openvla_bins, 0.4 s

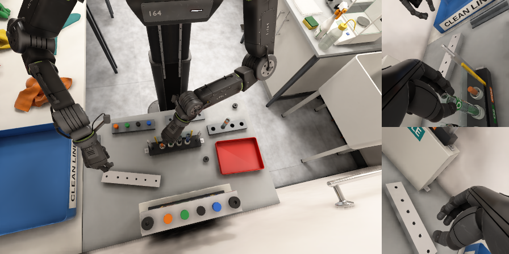R -297 120 614, -7 36 93, 37 88 -31, 16, tips 13 25 104, 20 54 105, 5 54 105, -8 34 56, -18 33 50. L -89 44 720, -7 41 91, 71 -62 34, 12, tips 12 -27 104, 19 -49 105, 5 -54 106, -9 -36 47, -17 -33 44. Base. Camera 829, 8 -36 -93

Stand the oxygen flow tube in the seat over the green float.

128 128 128 128 128 128 51 128 128 128 128 128 128 128 128 128 128 128 128 128 128 128 128 128 128 128 128 128 49 127 140 132 128 123 129 128 121 130 128 128 128 128 129 129 128 128 128
